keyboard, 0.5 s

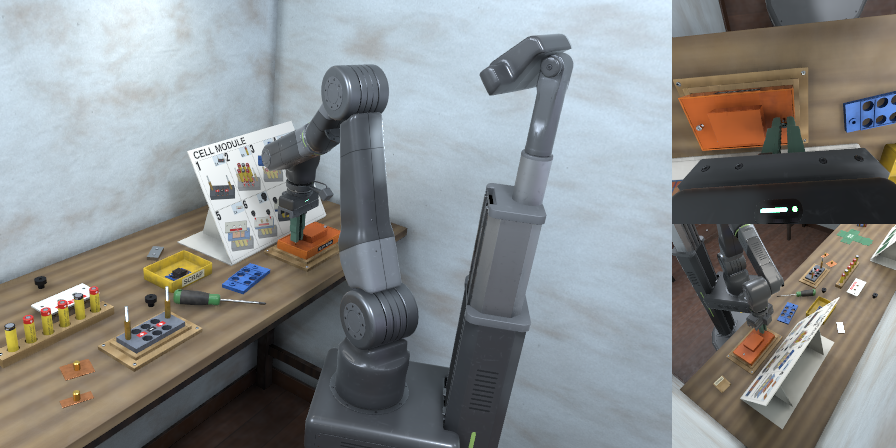R -43 705 1460, 0 100 0, -56 0 -83, 8. Base. Camera 1587, 3 41 91, 100 -8 0

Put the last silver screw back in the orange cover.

> f9 x8
